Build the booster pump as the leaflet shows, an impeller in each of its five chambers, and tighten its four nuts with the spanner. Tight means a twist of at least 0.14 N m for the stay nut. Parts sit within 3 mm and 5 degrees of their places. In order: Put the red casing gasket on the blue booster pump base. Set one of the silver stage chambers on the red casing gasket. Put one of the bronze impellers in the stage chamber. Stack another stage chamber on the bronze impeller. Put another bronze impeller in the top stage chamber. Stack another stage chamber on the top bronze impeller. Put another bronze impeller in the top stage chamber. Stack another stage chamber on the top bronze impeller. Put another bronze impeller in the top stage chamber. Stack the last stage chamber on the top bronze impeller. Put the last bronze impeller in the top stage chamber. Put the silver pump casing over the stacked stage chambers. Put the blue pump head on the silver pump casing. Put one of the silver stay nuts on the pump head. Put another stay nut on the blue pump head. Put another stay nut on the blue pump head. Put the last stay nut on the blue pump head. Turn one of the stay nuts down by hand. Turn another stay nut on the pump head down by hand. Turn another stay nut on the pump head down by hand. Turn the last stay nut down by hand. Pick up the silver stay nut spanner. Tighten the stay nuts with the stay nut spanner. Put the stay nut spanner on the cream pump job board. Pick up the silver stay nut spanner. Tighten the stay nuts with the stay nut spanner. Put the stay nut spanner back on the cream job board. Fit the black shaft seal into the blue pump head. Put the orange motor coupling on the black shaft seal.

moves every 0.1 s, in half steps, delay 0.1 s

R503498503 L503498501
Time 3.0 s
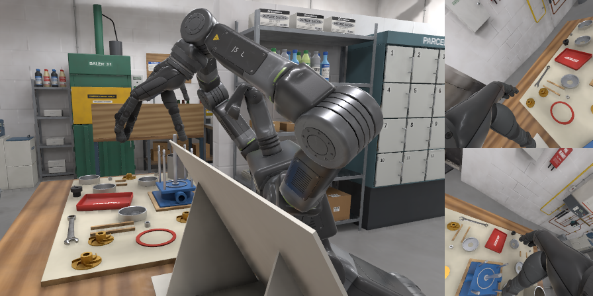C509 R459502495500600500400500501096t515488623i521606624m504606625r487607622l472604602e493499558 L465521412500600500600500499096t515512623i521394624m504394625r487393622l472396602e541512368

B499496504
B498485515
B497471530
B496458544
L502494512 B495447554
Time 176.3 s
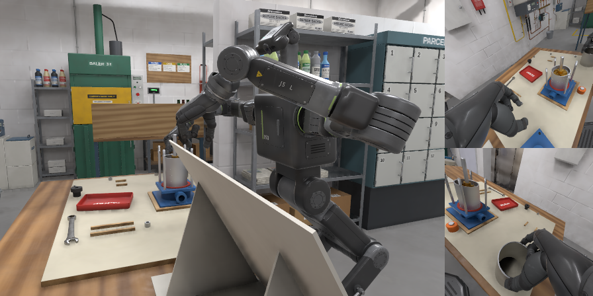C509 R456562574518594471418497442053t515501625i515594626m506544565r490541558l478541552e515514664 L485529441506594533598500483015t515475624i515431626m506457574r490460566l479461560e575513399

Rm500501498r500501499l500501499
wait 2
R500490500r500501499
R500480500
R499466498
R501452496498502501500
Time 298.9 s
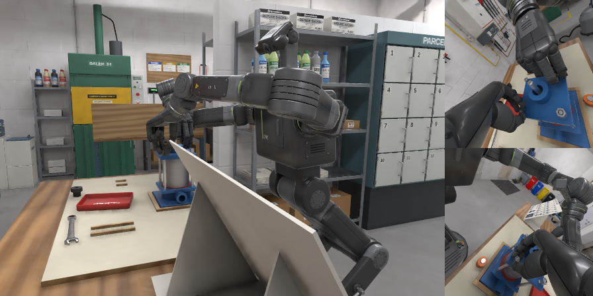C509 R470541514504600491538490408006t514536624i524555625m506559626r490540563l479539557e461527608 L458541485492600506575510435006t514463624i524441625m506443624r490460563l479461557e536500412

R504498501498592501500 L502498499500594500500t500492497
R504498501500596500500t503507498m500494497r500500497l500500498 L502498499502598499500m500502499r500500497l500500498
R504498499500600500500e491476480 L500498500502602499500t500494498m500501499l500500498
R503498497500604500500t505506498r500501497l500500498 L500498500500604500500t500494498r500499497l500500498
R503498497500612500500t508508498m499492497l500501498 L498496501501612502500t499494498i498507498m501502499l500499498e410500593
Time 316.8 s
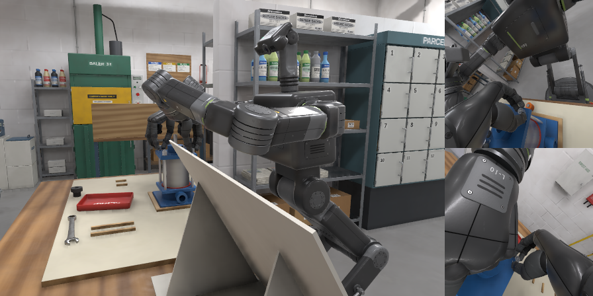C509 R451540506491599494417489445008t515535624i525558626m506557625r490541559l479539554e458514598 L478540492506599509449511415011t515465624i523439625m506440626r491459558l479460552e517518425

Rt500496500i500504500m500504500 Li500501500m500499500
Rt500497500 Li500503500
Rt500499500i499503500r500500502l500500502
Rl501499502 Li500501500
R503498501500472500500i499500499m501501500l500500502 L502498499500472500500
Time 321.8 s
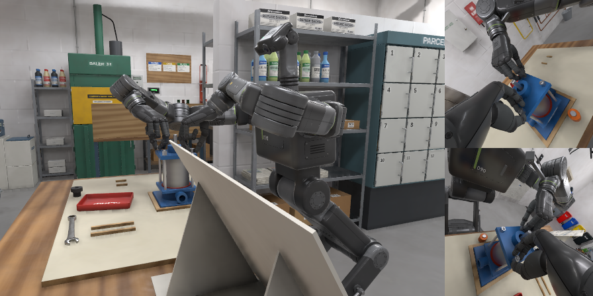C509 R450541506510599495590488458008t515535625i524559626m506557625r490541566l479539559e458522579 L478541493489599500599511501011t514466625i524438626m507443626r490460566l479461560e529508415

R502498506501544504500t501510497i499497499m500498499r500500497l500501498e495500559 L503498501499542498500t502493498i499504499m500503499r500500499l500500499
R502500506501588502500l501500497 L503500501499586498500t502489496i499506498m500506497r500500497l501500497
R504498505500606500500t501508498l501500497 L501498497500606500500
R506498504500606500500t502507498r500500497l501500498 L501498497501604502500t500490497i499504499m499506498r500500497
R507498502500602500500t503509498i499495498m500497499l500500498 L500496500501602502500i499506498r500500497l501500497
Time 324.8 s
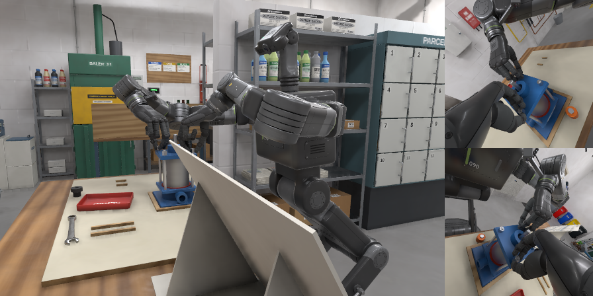C509 R450541506510599495587489452009t516535625i524559625m506558626r490540566l479539559e458522582 L478541493490599501599510495009t515465624i524442625m506439625r490460566l478461559e530511414

R503498503501516502500t499503499i500499500m500499499e497492522 L503498501498514501500t500497499i499501499m500501499
R503498503501568504500t500507498i499498499m500497498r500500499l500500499 L504498499497568499500t501493498i499503499m500504499r500500498l501500499
R504498505501600502500t501513496i499497498m500494498r500500497l501500497 L503498497499600498500i499505499r500500497l501500497
R505498502500606500500t502513496i499496498 L501498496500606500500t501493498i499505499m500504499
R505498502499604498500m499493497r500500497 L501498497503604501500t500492497i499506498r500500497
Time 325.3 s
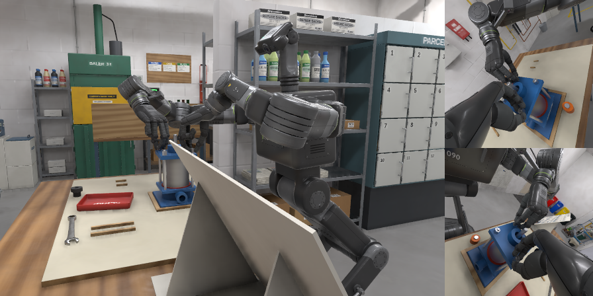C509 R450541506506600493566490425007t514536624i524558625m506558625r490540564l479539558e458521588 L478541492491600503592509462007t516463624i524443625m507441625r490460564l479461557e533513412

R505498502498602501500r500500497l501500497 L499498498503602501500t500491497m499505498r500500497l501499498
R507498502498602501500i499496499 L499498498503602501500l501499498
R506498500498600501500m500494498r500500497 L499498498502602499500r500500497l500499498e465524521
R506498498498600501500t503511497r500501497l500500498e506476523 L497498499502600499500m500504498l500500498
R506498498498600501500e498504488 L497496499502600499500r500499497l500500498
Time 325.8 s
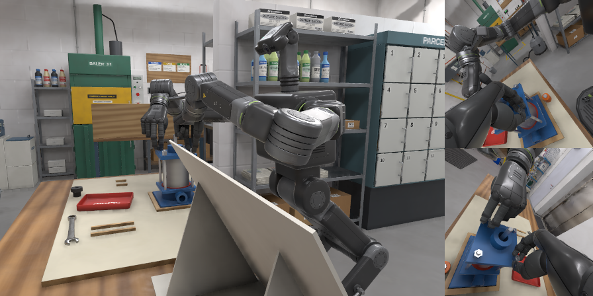C509 R450541506499600490487490401006t515536624i524558625m506557625r490540560l479539555e460519608 L478541492497600509531510405005t516463624i524444625m506441625r490460560l479460554e536521410

R506498498500604500500e489516457 L497496499501604502500
R505498496500612500500t502511496i499495498r500501498l500501498 L498498501501612502500t499491497r500499498l500499498
R504498494501598502500t501506498i499497499m500497499r500500499l500501499 L498498501500598500500t500495498i499503499m500502499r500500499l500500499
R503498497499558503500t500501500i500499500m500499500r500500501l500500501 L501496502500556500500t500499500i500501500m500501500r500501501l500500501
R504498499501520502500t500499500i500501500m500501500 Lt500501500i500499500m500499500
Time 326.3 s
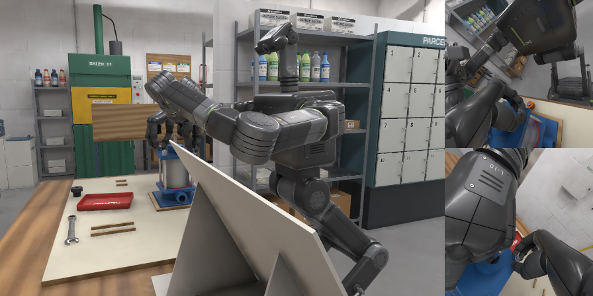C509 R450541506492600494419490443007t515535624i524558625m506557625r490541558l479540552e458518599 L478541492506599510451511413006t515463624i524444625m506441625r490459557l478459552e518523425

R502498499i500502500m500502500r500500501 L504498499498500501500t500501500i500498500m500498500
R502498499501496502500t501498500i500503500m500503500 L502498499498496501500t500502500i500497500m500497500
R502498499t501498500i500504500m500503500 Li500497500
Rt501497500i500502500m500503500 Lm500498500
Lt500502500i500498500m500499500r500500502l500500502
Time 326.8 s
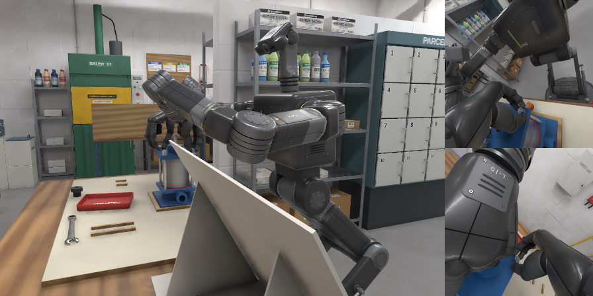C509 R450541506491599494417489445013t515533625i524562625m506560626r490541559l478540554e458518597 L478541492505599509450510414012t515466624i524440625m506438625r490460559l478460553e516523426

Lm500501500l501501504
R503498501500496500500 L503498501500496500500t500502500m500501500r500499504
R503500501502462499500 L504498501500460500500i500499500r500500504l501501504
R501500504502420499500t500499500 L504498499500418500500r500499503l500500502e563500439
R500500506500396500500e516516569 L506498498500396500500r500500502l500500502
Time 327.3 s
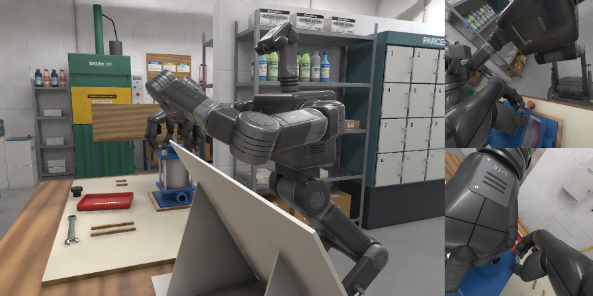C509 R451541506493600494427490432015t516532624i524562625m506562626r490541559l478540554e458518598 L478541492504600509465510407015t515468624i524438625m506438625r490460564l479461558e518523425

R498498507498392501500t499498500 L506496500501392502500r500500502
R497498503497394499500 L505498502501394502500e577476443
R496498501497398499500 L503498503503398501500e569458454
R496498499497400499500e493532456 L503498503503402501500
R498498501497402499500t500501500r500500502l500500502 L505496502501404502500
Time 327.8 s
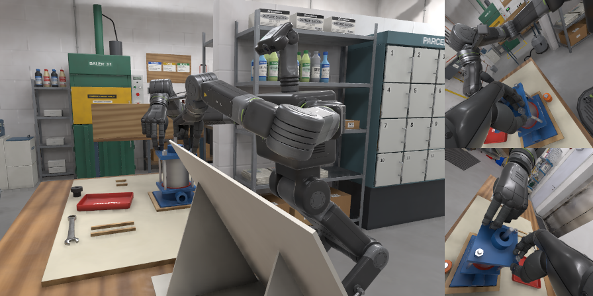C509 R450541506501600491506491401017t516530624i524562625m506562626r490541559l478540554e460523606 L478541492496600508549509413015t515468624i524438625m506438625r490460566l479461559e536518410

R498498501498402501500l500499504 L506496504501404502500e502472499
R498496501498402501500t499502500i500499500m500497499r500499507l500500506 L503498503501402502500t500498500i500502500m500501500e468498518
R497498499498396501500t499505500i500496500m500494499 L502498506500394500500t500495500i500505500m500504500e431506539
R499498498500390500500m500495500e498460382 L500496506500388500500
R500498500501416502500t500505500i500496500m500501500e502456410 L500496506501414502500t500496500i500505500m500504500
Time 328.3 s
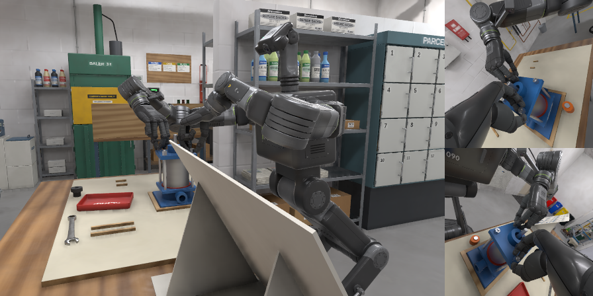C509 R450541506509599494584489446009t515534624i524559625m506558625r490540566l478539560e458523581 L478541492491600501599509488009t515465625i524441626m506441625r490460566l479461559e529512414

R500498500501460502500t500499500i500496500 L501496504t500501500i499500500m500504500
R503498501501524502500i500497500 L503498501498522501500m500505500
R505500502503576501500t500504498i499498499m500496499r500500499l501500499 L504500499497576499500t500497499i499502500m501500500
R504500505501604502500t500510497i499498498m500493498r500500497l501500497 L503500497499604498500t501492498i500505499m500502498r500500499l500500499e587516439
R504498505500608500500t500511497i499497498 L503498497500606500500t501488497i499507498m500503498r500500497l500500497e573508455
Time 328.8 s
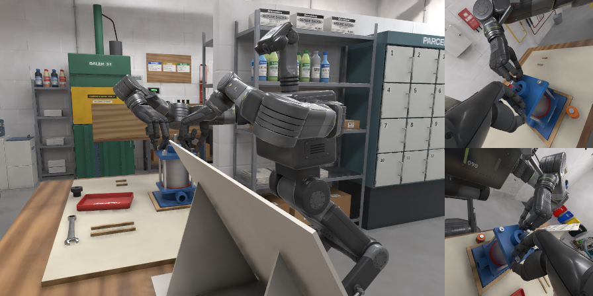C509 R450541506508600494576490436008t515535624i524557625m506559625r490540566l479539560e458521582 L478541492490600502597510476008t515466625i524442626m506443626r490460566l479461559e530512414

R506496504498602501500t501510497i499496498m500494498r500500497 L501496497503602501500t501488496i499508497m500506497l501500497
R505496502497598499500r500500497l501500498 L499496498503598501500r500500497
R504496501498598501500r500500497l501500498 L499496498502598499500t500490497i498509497r500500497l501499498
R506496500498598501500i499496499m500493497r500500497l500500498 L500496500502598499500l500500498
R506498500498600501500t502507498m500495498r500500497l500500498e506480523 L500496500502600499500r500500497l500500498
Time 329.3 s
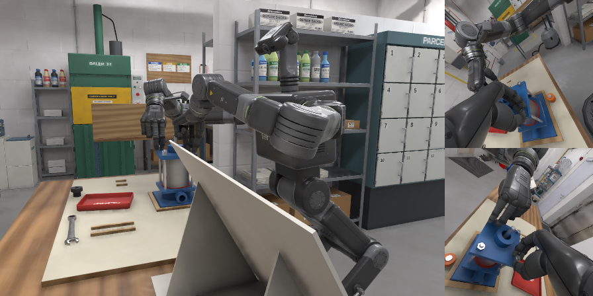C509 R450541506500600491503491400005t514537623i524557624m506558625r491540561l479540556e460522605 L478541492496600508547509412006t516463624i524442626m507443625r490460561l479460556e538517409

R506498500498600501500t502508498m500494498l500500498e499496496 L500496500501602502500r500500497l500500498
R506498498500604500500m499494497r500501497l500501498 L500496500501604502500
R505498496500612500500l500501498 L500496500500612500500r500499498l500499498e413500573
R503496497500598500500t501505499i499497499m500496498r500500499l500500499 L500496500500596500500t500494498i499505498m500503498r500500499l500500499
R504496499499556503500t500501500i500499500m501500501r500499501l500499501 L502496499500556500500t500499500i500501500m500501500r500500501l500500501
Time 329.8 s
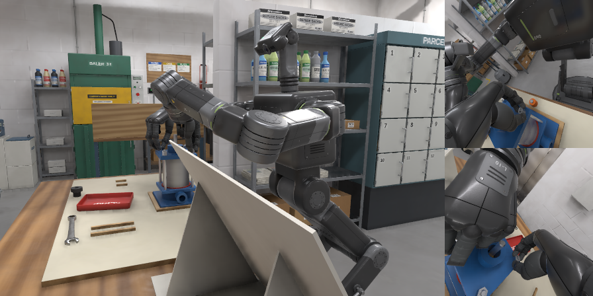C509 R451541506493600493426490434005t514537624i524557625m506557625r491540557l479541552e459518602 L477541492504599510462511408006t515464624i524443626m507443625r490460558l479460553e522522421

R502498499t500499500i500501500m501502501 Lt500501500i500499500m500499500
R502498499500500500500t500499499i500502500m500503500 L504496499498500501500t500501500i500498500m500498500
R502498499502476499500t500498500i500503500m500503500r500500501 L504498499498476501500t500502500i500497500m500498500
R501500502502436499500t500498500m500503500 L504500499498434501500t500502500i500497500m500497500
R501500504502404499500e514520569 L504500499500402500500t501503500i500497500m500497500e577498430
